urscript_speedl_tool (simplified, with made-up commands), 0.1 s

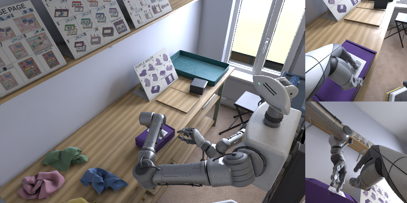R 152 1037 987, -81 31 49, -22 -95 23, 9, tips 16 33 134, 17 68 135, 7 47 80, -11 43 71. L 49 1086 1037, 45 88 -17, 15 -26 -95, 16, tips 15 -28 135, 16 -73 135, 7 -47 80, -11 -44 71. Base. Camera 1172, -1 62 78, 100 1 0

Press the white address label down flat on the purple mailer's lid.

right: speedl(in_tool([0.000, 0.000, 0.000, 0.00, 0.00, 0.00]), a=5)
right: rq_move(233)
right: set_thumb([0.000, 0.000, 0.000])
right: set_index([0.000, 0.000, 0.000])
right: set_middle([0.000, 0.000, 0.000])
right: set_ring([0.000, 0.000, 0.000])
left: speedl(in_tool([-0.011, -0.009, 0.021, 0.00, 0.00, 0.00]), a=5)
left: rq_move(214)
left: set_thumb([0.000, 0.000, 0.000])
left: set_index([0.000, 0.000, 0.000])
left: set_middle([0.000, 0.000, 0.000])
left: set_ring([0.000, 0.000, 0.000])
set_base([0.000, 0.000, 0.00])
